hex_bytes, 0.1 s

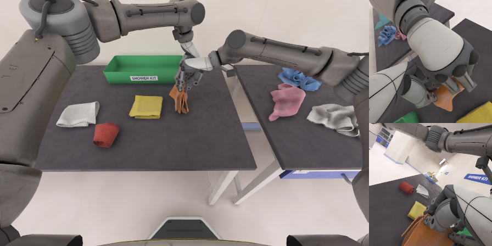R -11 334 482, -42 91 -1, -91 -42 1, 4, tips 16 36 134, 26 54 136, 9 58 138, -11 53 132. L -1 337 571, -42 91 0, -91 -42 0, 3, tips 16 -37 135, 26 -55 136, 9 -56 135, -11 -52 131. Base. Head 0 49. Camera 483, 0 75 66, 100 0 0

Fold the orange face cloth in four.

800800800800800800FFF800800800800800800800800800800800800800800800800800800FFF800800800800800800800800800800800800800800800800800
